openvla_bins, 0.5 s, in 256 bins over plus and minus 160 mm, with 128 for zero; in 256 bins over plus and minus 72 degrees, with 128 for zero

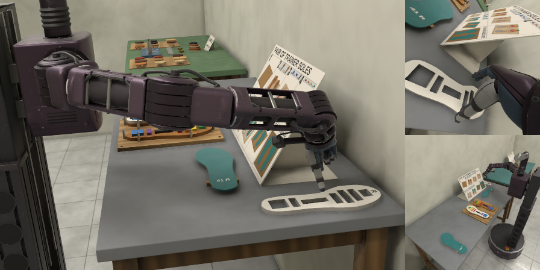R 250 88 984, 25 92 31, 13 -35 93, 81, tips 13 -8 104, 20 87 105, 5 87 106, -8 34 55, -18 33 50. Base. Camera 502, -5 -94 -34

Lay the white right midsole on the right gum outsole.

130 139 134 128 128 128 255 128 128 128 128 128 128 128 128 128 128 128 128 128 128 128 128 128 128
